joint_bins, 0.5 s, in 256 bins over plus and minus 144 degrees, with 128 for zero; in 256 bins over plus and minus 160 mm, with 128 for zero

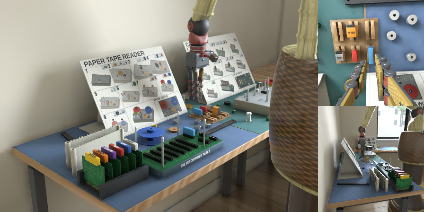R joints -13 42 35 79 0 24 -11, 607 133 90, 0 0 -100, -41 91 0, 19. Torso joints 360. Base. Camera -691 822 538, 88 -36 -32, -38 -93 -1

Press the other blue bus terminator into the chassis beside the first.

128 131 128 126 128 127 129 36 128 128 128 128
